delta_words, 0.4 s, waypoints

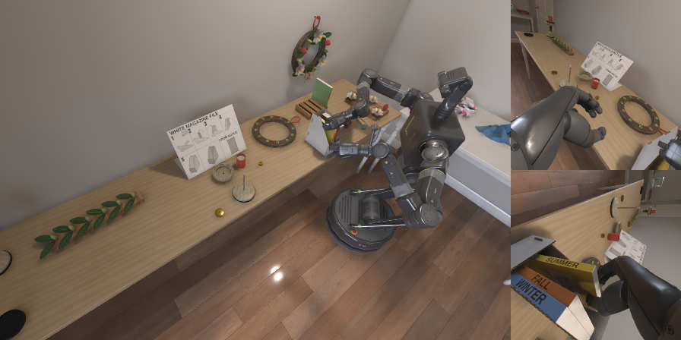R 473 960 1125, -33 69 65, -76 21 -62, 12, tips 16 31 124, 24 60 126, 7 58 125, -10 43 56, -22 42 51. L 437 846 847, -17 62 77, 98 0 22, 24, tips 15 -27 124, 24 -66 126, 7 -67 126, -10 -40 66, -21 -39 59. Base. Camera 1961, 3 78 62, 100 -4 0

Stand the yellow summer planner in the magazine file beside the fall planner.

R right 4 up 10 away 2 tipaway 0 open 7t500498500i500503500m500504500r500500500l500500500 L right 1 tipaway 0 open 1t500500500i499500500m500499499r500500500l500500500 B500500500
